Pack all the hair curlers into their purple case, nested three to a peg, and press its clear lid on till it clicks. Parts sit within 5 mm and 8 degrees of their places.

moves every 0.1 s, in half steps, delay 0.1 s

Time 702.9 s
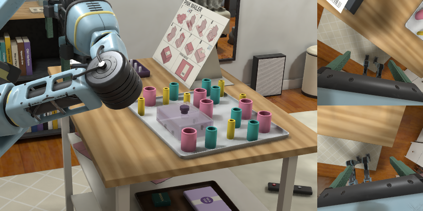C522 R453618571500600500568500427110e481589504 L421618676500600500568500427110e347581686

hold
R500494500e509514511 L500494500e506512505
R499480499e520530532 L499478499e515528511
R500464500501500499500e523532543 L499462501e523530510
R500452500e513504533 L499452501e526518505
R500448500e501470514 L500450500e521498498
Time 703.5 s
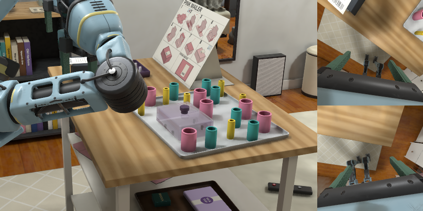C522 R453612571501600501568500427110e484594510 L421611676500600500568500427110e350586687

R500450500e496456502 L500454500e511474494
R500460500e496458496 L500462500e500464494
R501476501499500501500e495466493 L501476501e497468497
hold
hold
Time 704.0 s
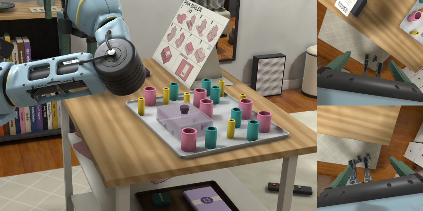C522 R453602571500600500568500427110e484584511 L421601676500600500568500426110e352580686

L500502500
hold
hold
B500500499
B502500495
B504501486
